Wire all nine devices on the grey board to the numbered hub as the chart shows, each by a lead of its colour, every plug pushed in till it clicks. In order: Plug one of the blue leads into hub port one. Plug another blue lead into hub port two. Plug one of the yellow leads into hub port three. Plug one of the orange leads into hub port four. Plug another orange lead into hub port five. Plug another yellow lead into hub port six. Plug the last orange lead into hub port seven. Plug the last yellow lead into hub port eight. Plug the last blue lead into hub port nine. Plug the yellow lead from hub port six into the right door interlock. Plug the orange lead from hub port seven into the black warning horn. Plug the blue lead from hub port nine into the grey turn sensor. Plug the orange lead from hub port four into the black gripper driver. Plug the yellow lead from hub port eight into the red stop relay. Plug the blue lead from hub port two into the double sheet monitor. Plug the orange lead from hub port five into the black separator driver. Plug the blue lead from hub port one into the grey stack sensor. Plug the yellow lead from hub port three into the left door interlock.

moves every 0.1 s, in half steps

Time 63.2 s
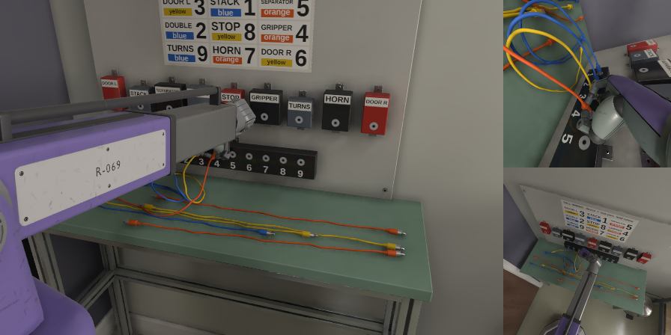C526 R473621522516582555406495535000t519536604i522558603m507532570r492529564l483531556e483574464

hold
hold
Ri503487492
hold
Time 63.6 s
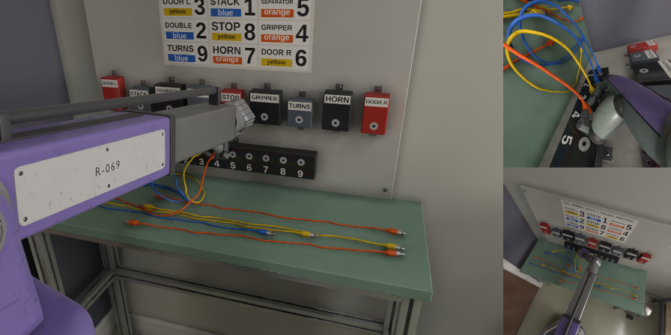C526 R472621522516582555406495534000t519536605i519558603m507532570r492529564l483531556e483574464

hold
R502498505t502521485i504484489
R506498508i504484488
R507498511t501522484
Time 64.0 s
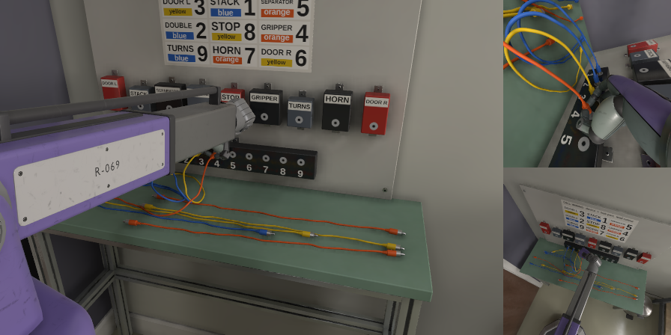C526 R472621522515582555406495534000t520536605i519557602m507532570r492529564l483531556e483574465

R508498513i504484489
R510498514
R509500516
hold
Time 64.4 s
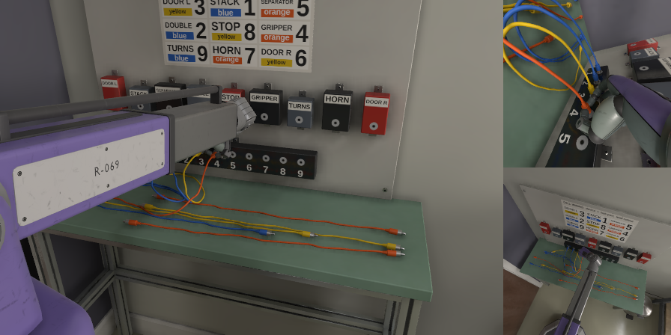C526 R473620524515582555406495534000t520536605i519557602m507532570r492529564l483531556e484574467

hold
hold
R502500501500500500500
hold
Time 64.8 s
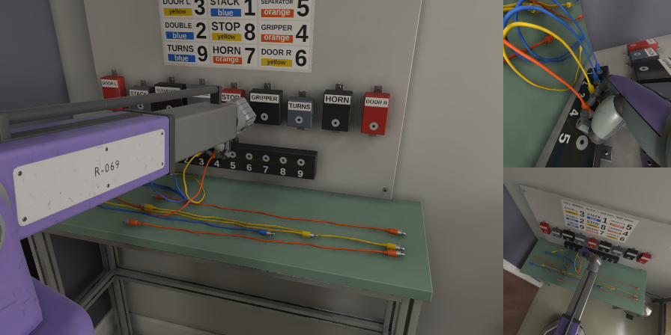C526 R473620523515582555406495534000t520536605i519557602m507532570r492529564l483531556e484574466

R502500501
hold
R501498498
hold
hold
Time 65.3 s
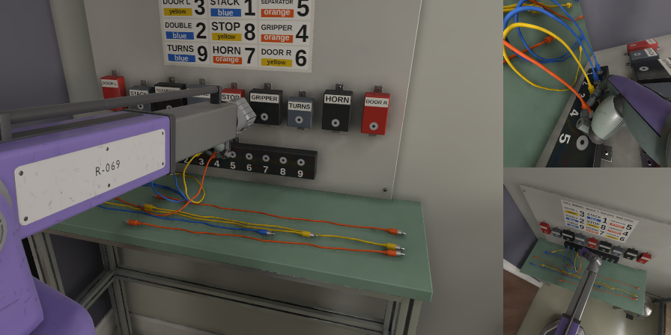C526 R473620523515582555406495534000t520536605i519557602m507532570r492529564l483531556e484574466

Rt501521484i504483488
R501498498
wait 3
Rt500518489i503486491
Rt500507496i501494497r500500499
Rt500499500i500501500r500500499l501500500
Rr499500500l499500500
Ri500501500r499500500l499500500
Rt500499499i500501500r499500500l500500501
Rt500497500i500502501r501500500l501500500
Rt499493500i499507501m500500503r500500503l501500502
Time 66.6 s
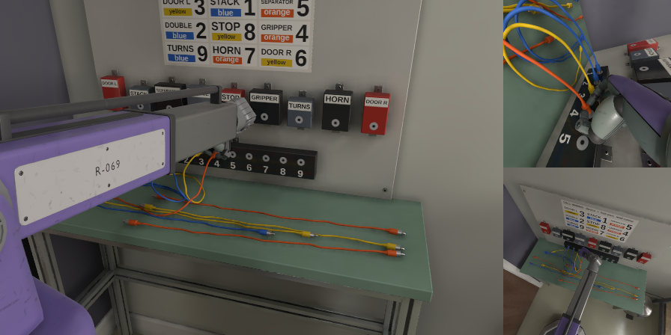C526 R473621523515582555406495534000t520533605i519560603m507532570r492528564l482531556e483574466

Rt498493500i498508502m500502506r500501507l500500508
Rt498498499i499505502m500501506r499501505l500500506
R501496496m500502511r499502509l500501509
R504488484t499502499i500499500m500502509l500501505
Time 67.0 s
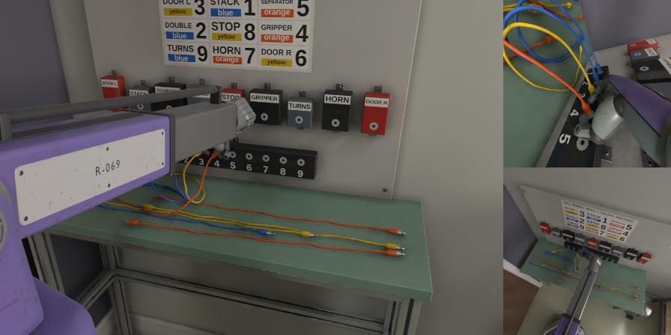C526 R473621523515582555406495534007t518528605i518567605m507534578r492530571l482531563e483574466

R508480467500502500500m500503505r500502506l500501505
R522476444500506500500m500501503r500501503
R541476428500512500500m500501503l500501502
R566484428500522500500m500501502l500501503
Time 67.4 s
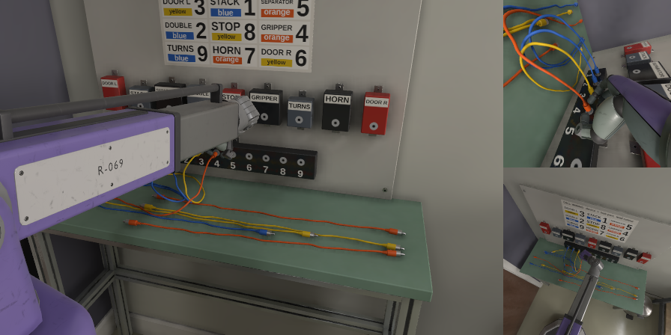C526 R477617514518582554408495538007t517529604i518566605m507536585r491531577l482532568e486570456

R583492440500532500500m499501502
R594500446499538497500
R594502444499540497500
R593504442499540497500m500500501
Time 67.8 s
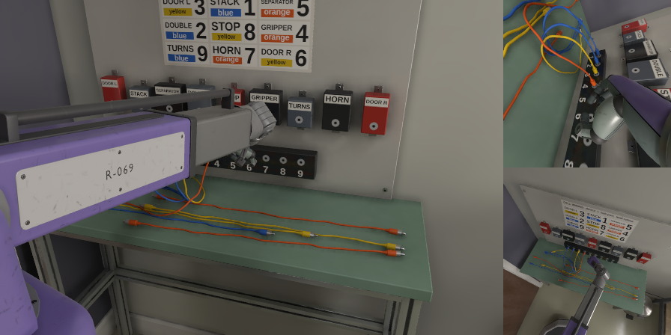C526 R496616502531582548420496560007t517529604i518566605m506536586r491531578l482532570e493570442

R594504440499540497500
R597504441499540497500
R597502443499540497500
R600502447499540497500
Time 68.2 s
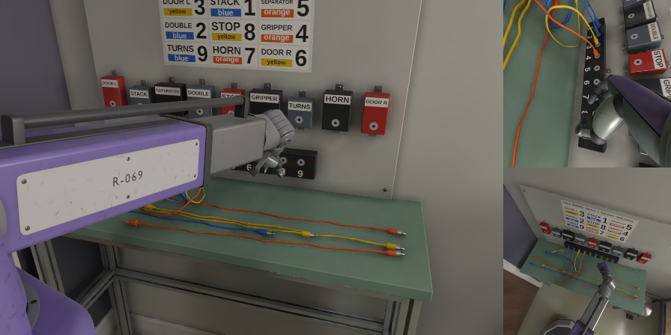C526 R516618489543582537439497579007t517529604i518566605m506536587r491531578l482532570e500570430

R602502447499540497500
R600500451499540497500
R600500451499540496500
R604500452498542495500
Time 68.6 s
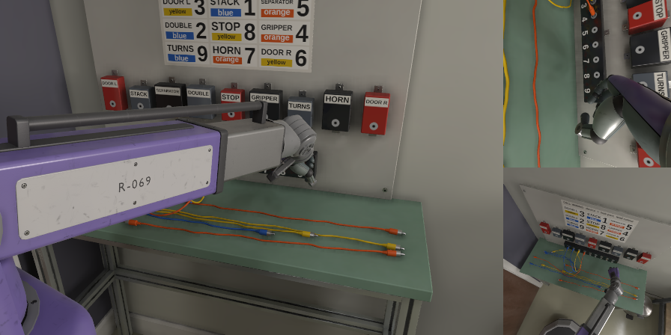C526 R537618479553582523464498593007t517529604i518566605m506536587r491531578l482532570e508571423

R603500456497542497500
R604500459499540497500
R604502459499540497500
R604508459499540497500
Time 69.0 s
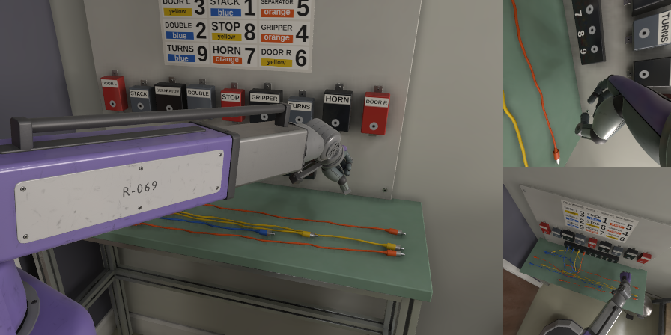C526 R558619469558582506491499600007t517529604i518566605m506536587r491531578l482532570e518571420

R602516458499540496500
R598528458499540496500
R592538463499540497500
R571550472499532497500
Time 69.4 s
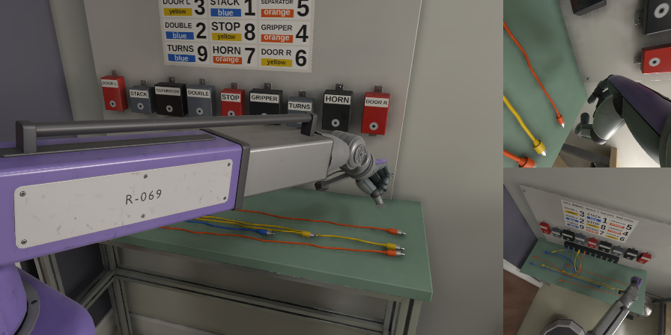C526 R579624460558581489519499598007t517529604i518566605m506536587r491531578l482532570e530576420

R552556480499522497500
R527552489499512497500
R513540494
R503522497
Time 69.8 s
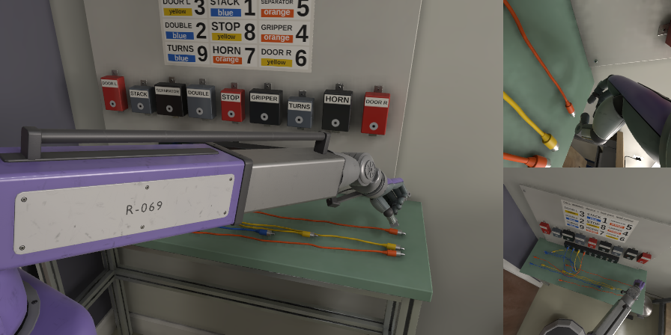C526 R586635457557580483530500595007t517529604i518566605m506536587r491531578l482532570e534586422

hold
hold
R498498499
hold
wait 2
